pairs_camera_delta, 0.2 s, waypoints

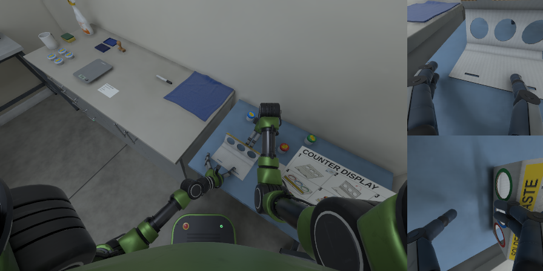R 261 32 881, -23 73 65, -58 43 -69, 64, tips 0 -41 140, 12 40 141, -12 40 141. L 86 142 855, 33 -48 82, 90 43 -11, 126, tips 0 75 146, 12 -74 147, -12 -74 147. Base. Camera 830, 0 -51 -86

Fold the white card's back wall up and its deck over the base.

R: position x=-42 y=+42 z=-31 rotation rx=-6.0 ry=-4.2 rz=+2.5 thumb thumb_x=+0 thumb_y=+0 thumb_z=+0 index index_x=+0 index_y=+0 index_z=+0 middle middle_x=+0 middle_y=+0 middle_z=+0 | L: position x=-2 y=+5 z=+9 rotation rx=+0.3 ry=-2.5 rz=+1.4 thumb thumb_x=+0 thumb_y=+2 thumb_z=-2 index index_x=+0 index_y=+0 index_z=+0 middle middle_x=+0 middle_y=+0 middle_z=+0 | base forward=+0 left=+0 turn_left=+0.0
